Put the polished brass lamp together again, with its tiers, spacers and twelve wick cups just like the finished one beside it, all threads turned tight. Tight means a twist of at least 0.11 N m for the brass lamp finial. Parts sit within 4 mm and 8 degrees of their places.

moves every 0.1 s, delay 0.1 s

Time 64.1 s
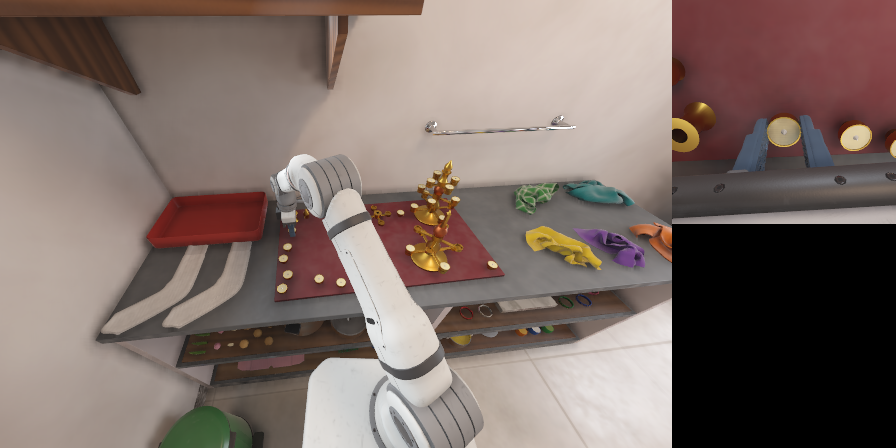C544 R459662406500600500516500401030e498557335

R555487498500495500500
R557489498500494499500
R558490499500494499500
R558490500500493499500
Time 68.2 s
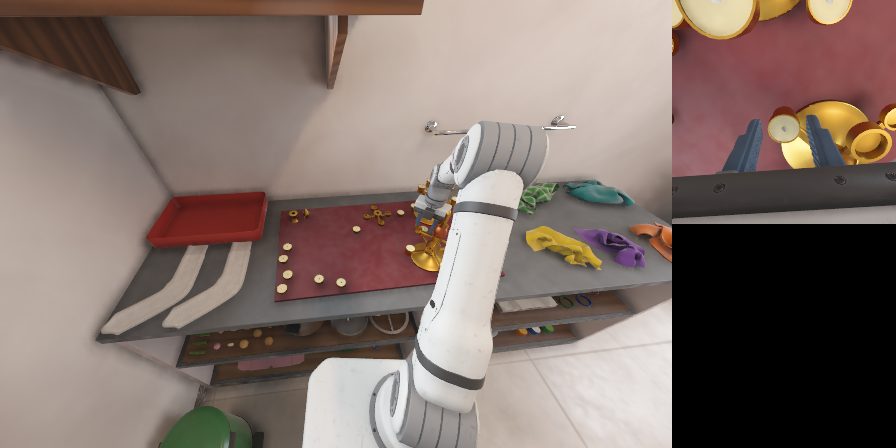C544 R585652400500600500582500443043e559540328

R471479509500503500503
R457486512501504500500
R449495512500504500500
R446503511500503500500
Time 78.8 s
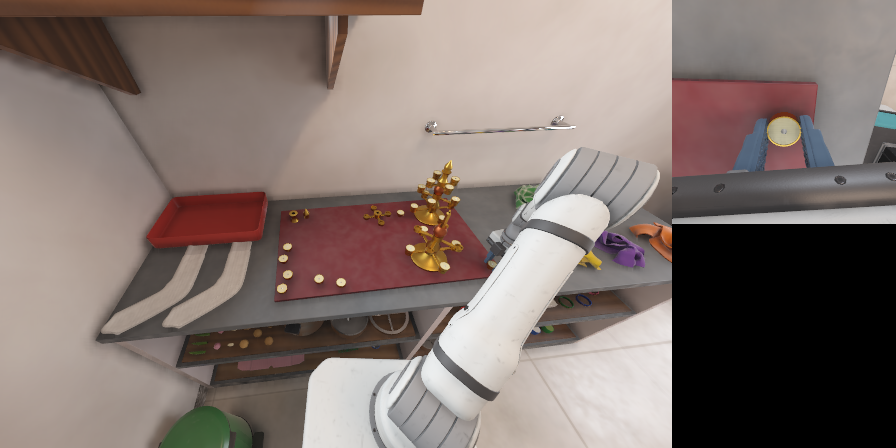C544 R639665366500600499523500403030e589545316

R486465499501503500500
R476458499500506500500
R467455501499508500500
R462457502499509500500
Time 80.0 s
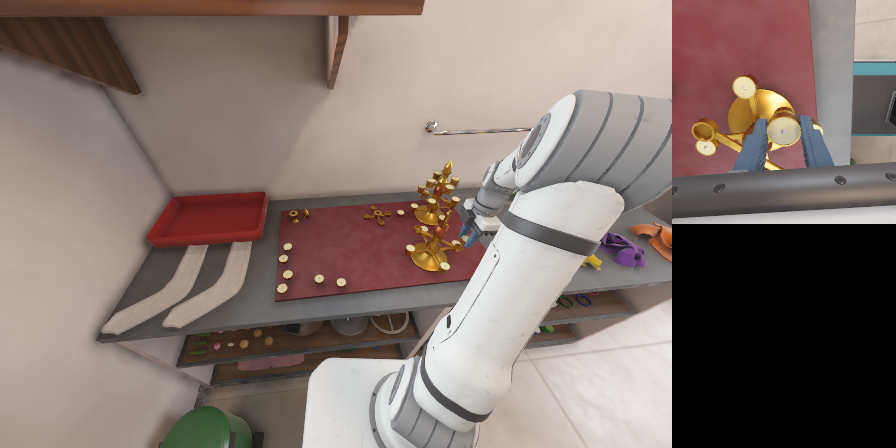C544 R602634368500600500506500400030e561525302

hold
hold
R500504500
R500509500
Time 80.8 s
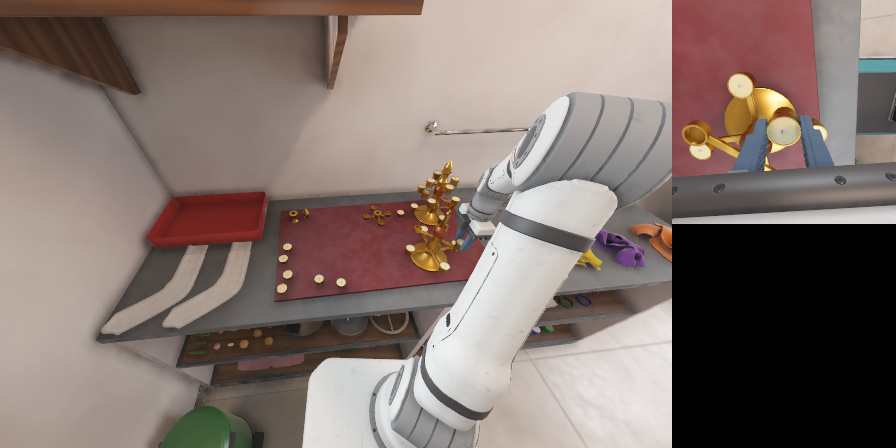C544 R601639368500600500505500400030e562526304

hold
hold
hold
R500500500500500500513
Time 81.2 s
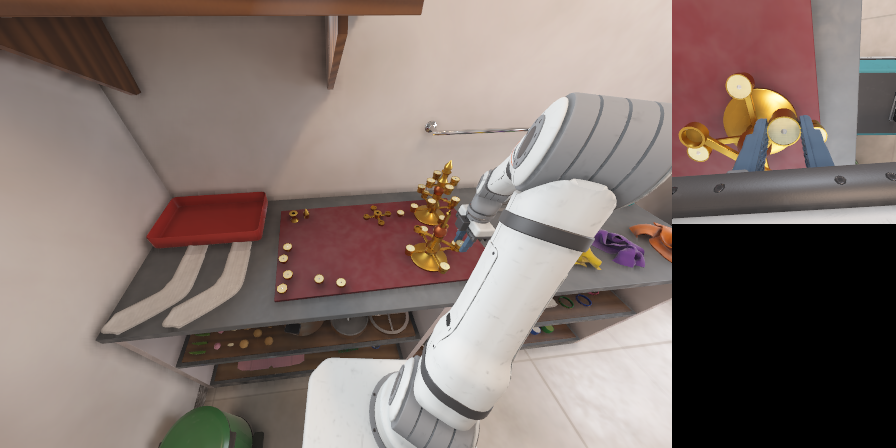C544 R601639368500600500505500400030e562526304

hold
hold
hold
R500495500
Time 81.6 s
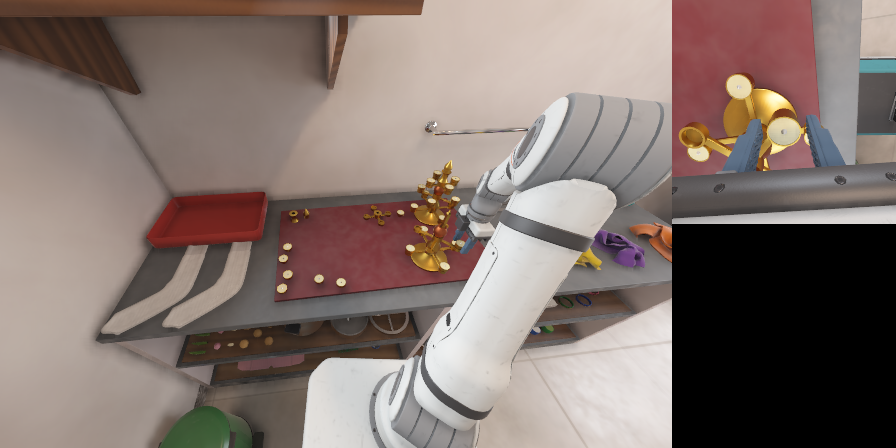C544 R601639368500600500505500400043e562526304

R500485500
R496475498500500499500
R490471493
R478474488500501498503
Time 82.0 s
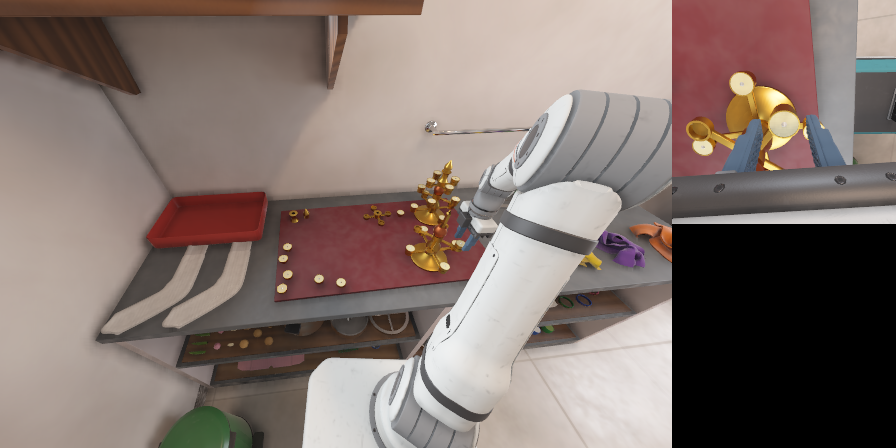C544 R601634367500600500505500400043e560524301

R465482483500502498500
R454491482500502498500
R448498483500502498500
R446503487500502499500
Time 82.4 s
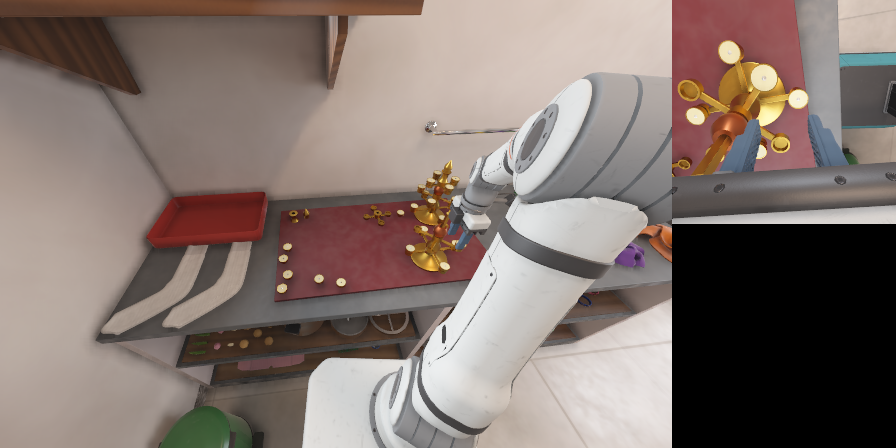C544 R586626361503600500503500400046e549518288

R445507490500502500500
R444510493500502500500
R444511495500502501500
R444512496500502501500
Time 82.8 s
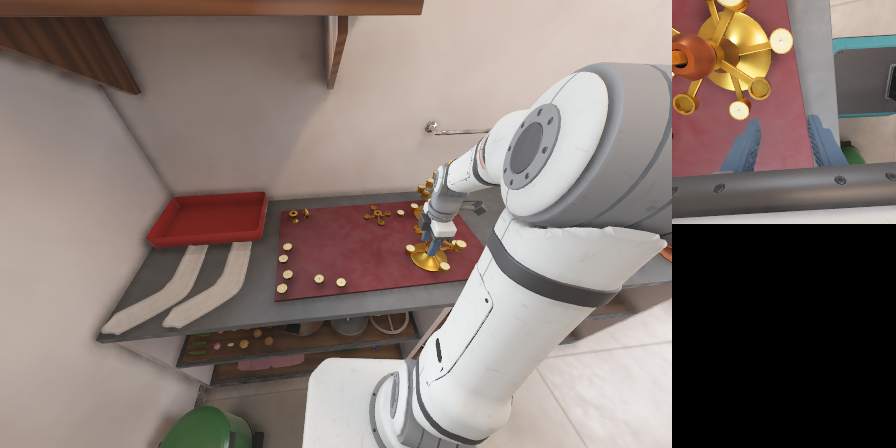C544 R566629358505600500500500400046e544517284

R445513497
R444515497500501502500
R444516497
R445517497
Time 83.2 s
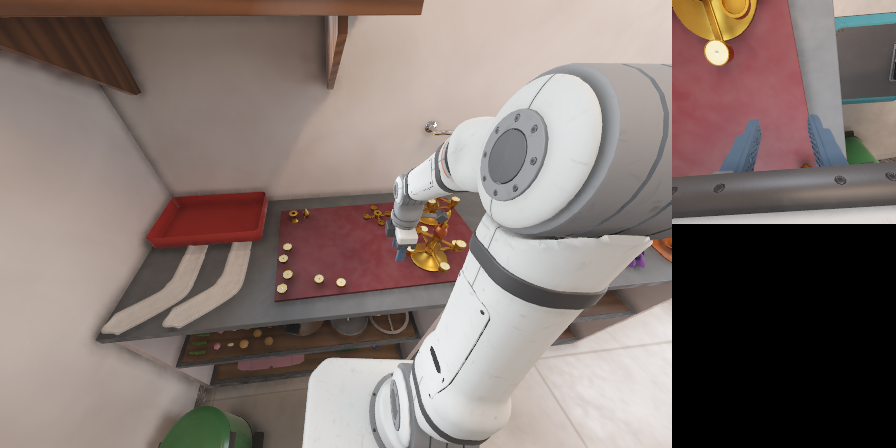C544 R544634356504600500498500400046e539516284

R445518498
R445519498500500502500
R446520498
R447520497500499502500
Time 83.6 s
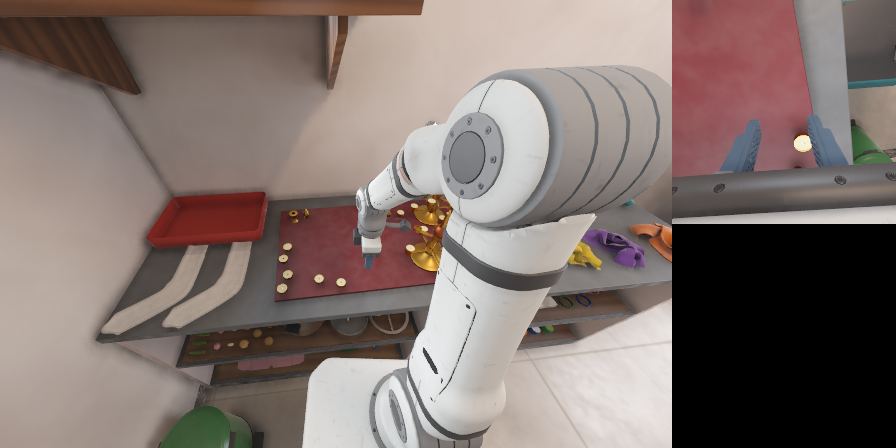C544 R520642355503600500498500400046e531518291

R447521497
R447523497500498502500
R448525497
R456524497500499502500
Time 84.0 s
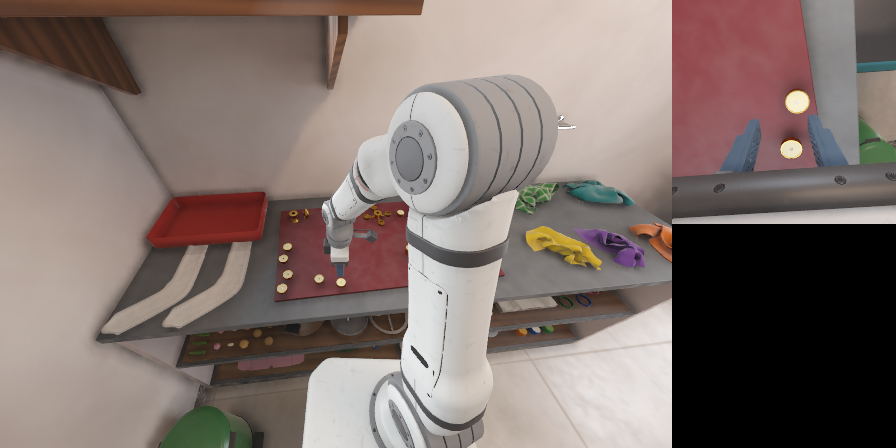C544 R501649354502600500499500400046e524521297

R467521498
R481515499
R492508500
R498502500
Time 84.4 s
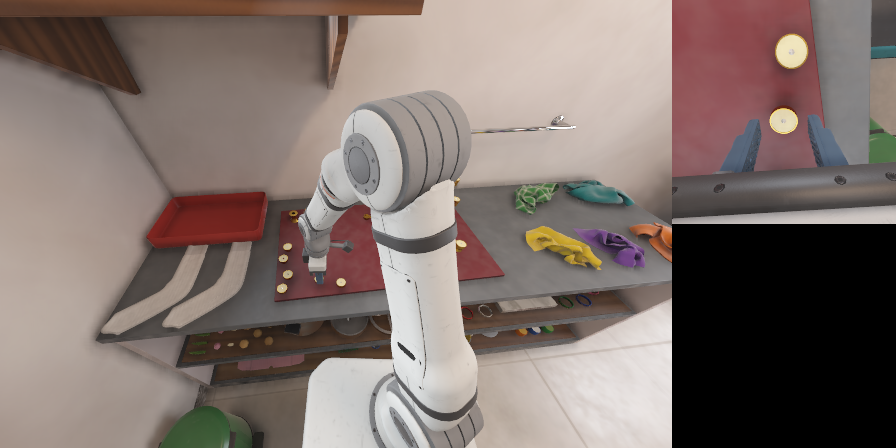C544 R487658352501600500500500400046e515526303

hold
hold
R499510501
R499519501
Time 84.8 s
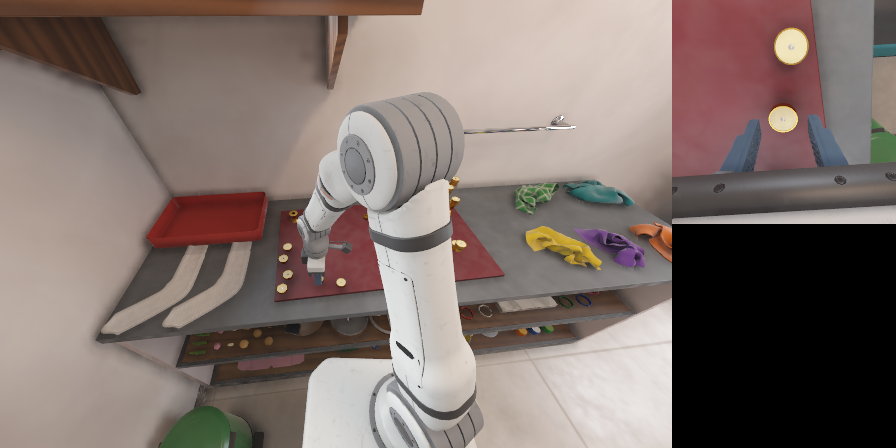C544 R487658353500600500500500400046e515526303

R499521501
R500514501
hold
R500502500
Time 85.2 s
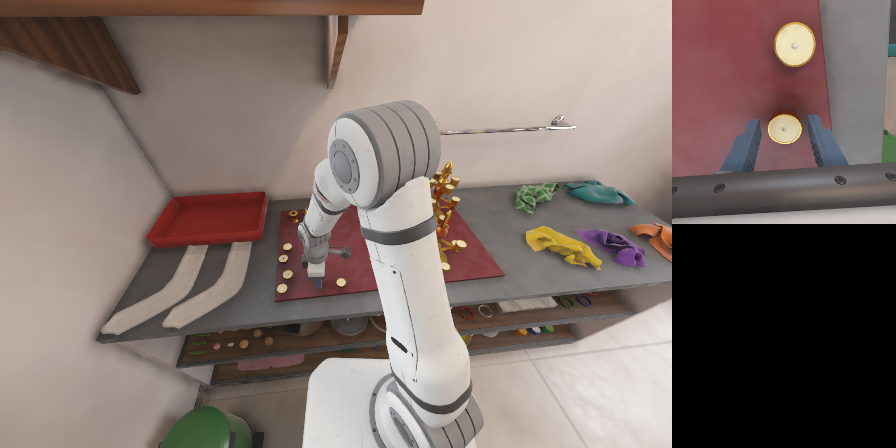C544 R487665353500600500500500400046e512529308

hold
R500500500500500500460
R500500500500500500460
R500499500500500500460
R500500500500500500460
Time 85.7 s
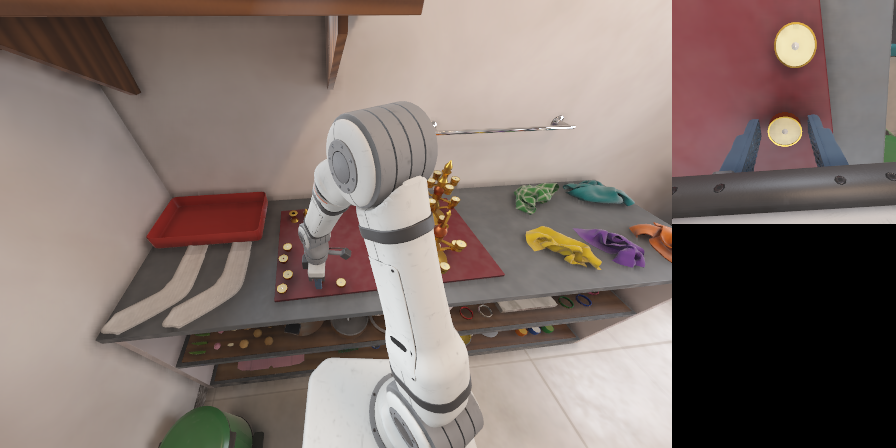C544 R487666353500600500500500400045e512529309

R500500500500500500464
R500500500
hold
hold
R501495500
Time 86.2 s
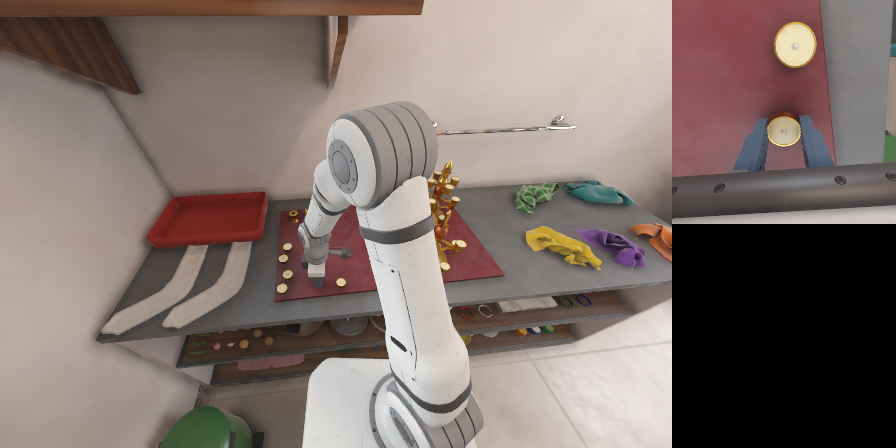C544 R486666353500600500500500400030e512529309

R504486501
R513476503
R527470505500499500500
R540470507
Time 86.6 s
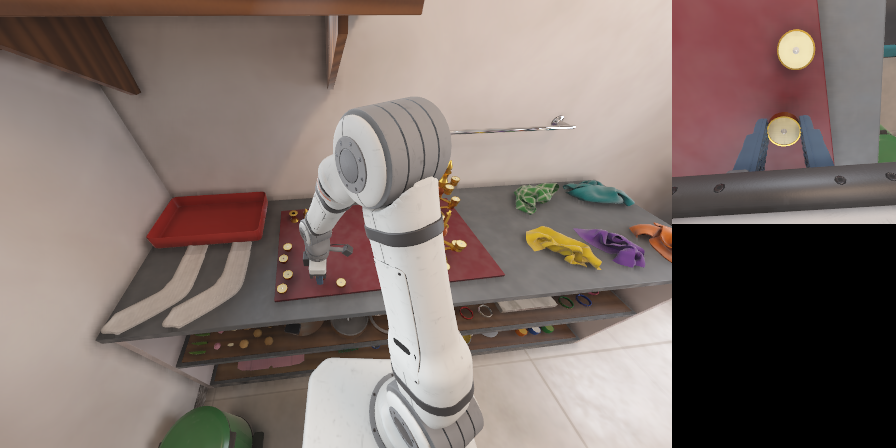C544 R489661353500600500500500400030e515527305

R548473508500499500500
R552476508499499500500
R554477506
R554478505500499499500
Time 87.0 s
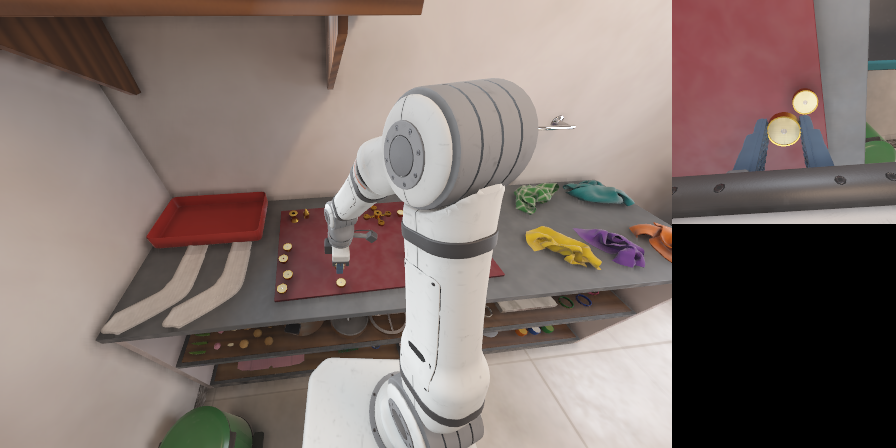C544 R506650356499600500502500400030e526521298

R555480504
R555481504
R556483504
R556484504500499499500
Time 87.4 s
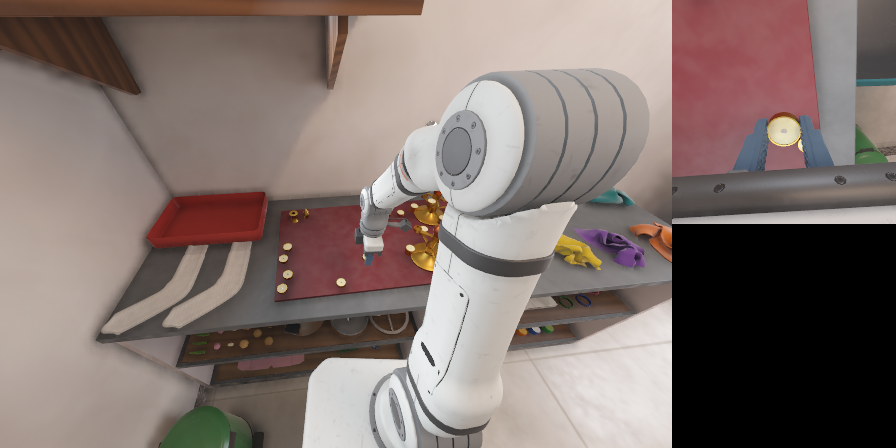C544 R531641358499600500503500400030e537518290

R556486505
R557487508500498499500
R557489509500498499500
R557492510500497500500
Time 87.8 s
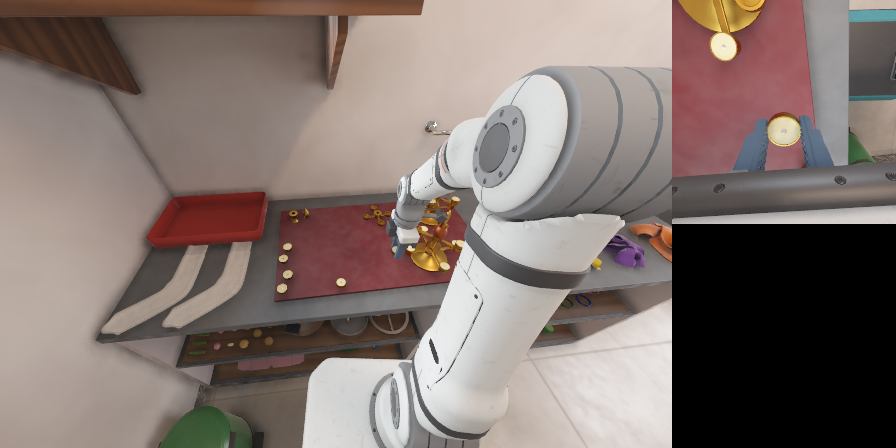C544 R550636360500600500504500400030e541518289

R555495511500497500500
R547499510500497499500
R535503508
R520505505500499499500
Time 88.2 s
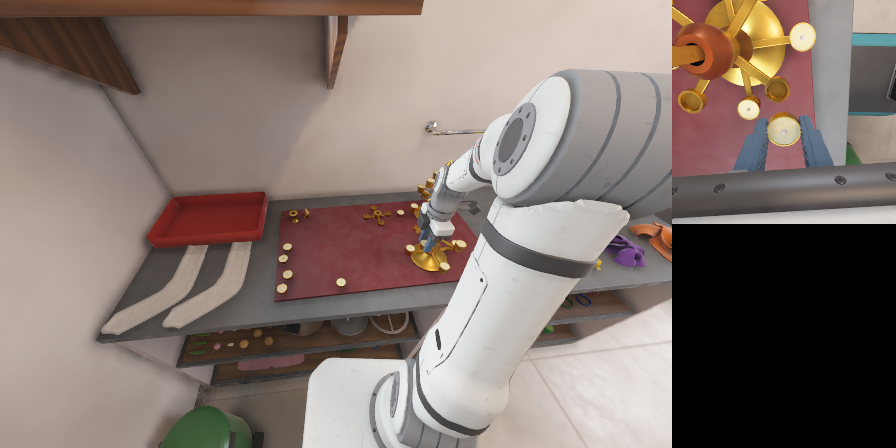C544 R573633364499600500509500400030e549520294

R509503502
hold
R500500500
hold
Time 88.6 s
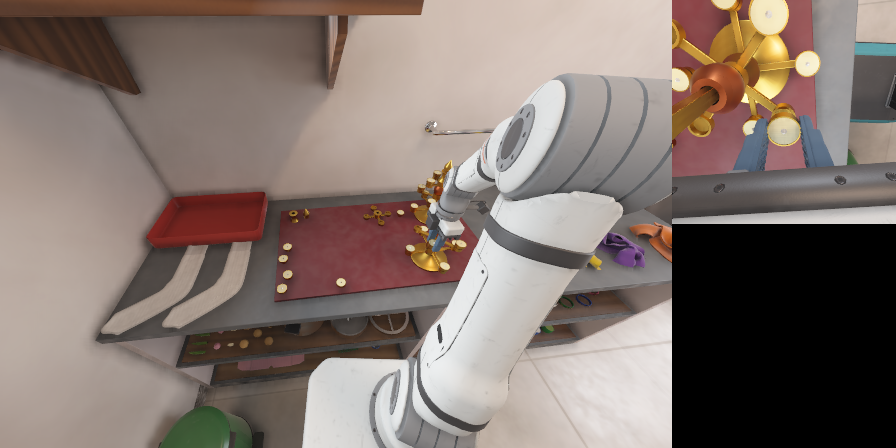C544 R577634365500600500509500400030e550520295

R500501501
R499504500
R499509500
R499511501
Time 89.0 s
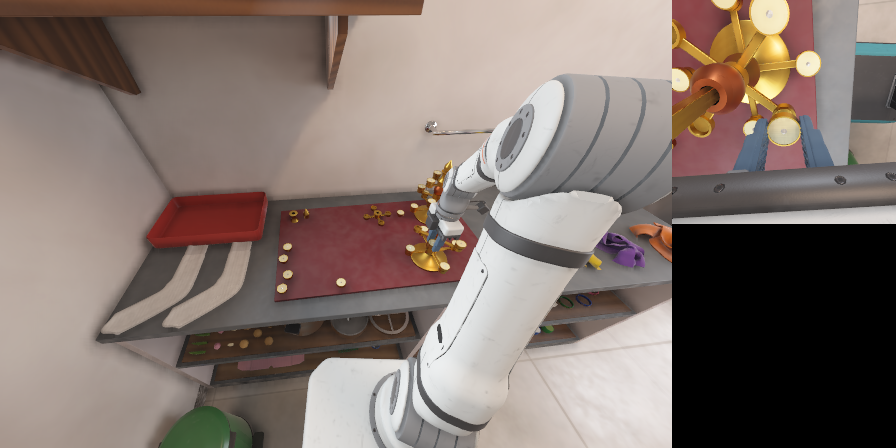C544 R577635365500600500509500400030e550520296

R499509501
R499506500
R500504499
hold
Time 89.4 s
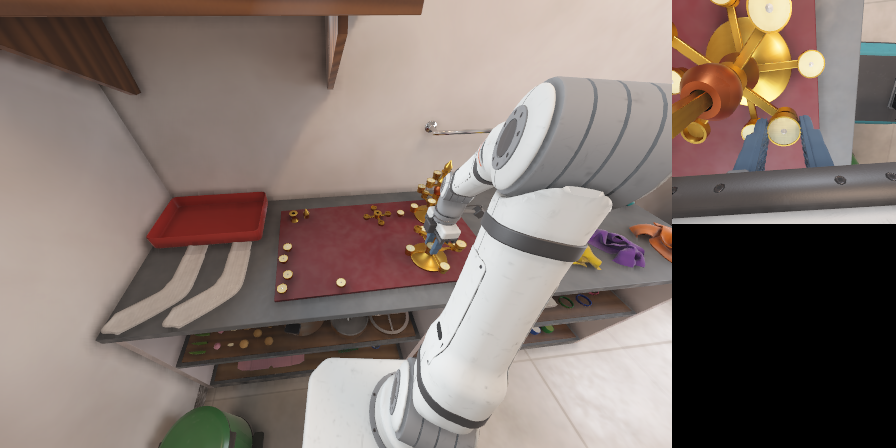C544 R576639365500600500509500400030e551521298

hold
R500500500500500500513
hold
hold
